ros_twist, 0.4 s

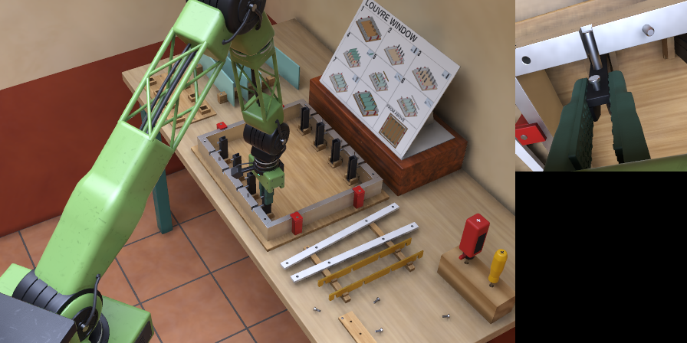R 714 -173 58, 0 0 -100, 62 78 0, 15. Base. Camera -578 -700 1493, 67 28 -69, 39 -92 -1

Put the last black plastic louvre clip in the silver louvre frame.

twist: {linear: {x: 0.000, y: 0.000, z: -0.001}, angular: {x: 0.00, y: 0.00, z: 0.00}}
gripper: {position: 0.029}
cmd_vel: {linear: {x: 0.000, y: 0.000}, angular: {z: 0.000}}
